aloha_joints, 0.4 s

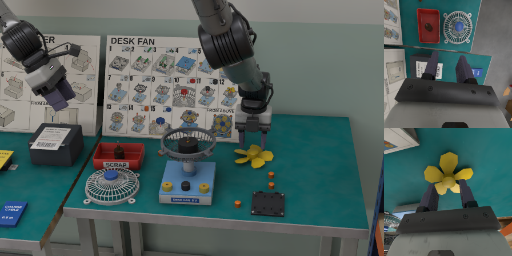R joints 18 10 -54 49 25 -54 -8, 379 -136 54, 0 0 -100, 71 -70 0, 47. L joints -29 39 -79 112 -49 -53 53, -55 89 231, 35 -33 -88, -74 -68 -4, 40. Torso joints 731. Base. Camera -536 -1153 873, 50 71 -49, 81 -59 -3
[-0.513, 0.676, -1.382, 1.963, -0.849, -0.929, 0.924, 0.42, 0.316, 0.173, -0.951, 0.848, 0.444, -0.950, -0.148, 0.50, 0.731, 0.000, 0.000, 0.000]

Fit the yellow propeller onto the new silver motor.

[-0.512, 0.676, -1.382, 1.963, -0.849, -0.929, 0.924, 0.42, 0.342, 0.115, -0.947, 0.686, 0.461, -0.858, -0.198, 0.50, 0.731, 0.000, 0.000, 0.000]
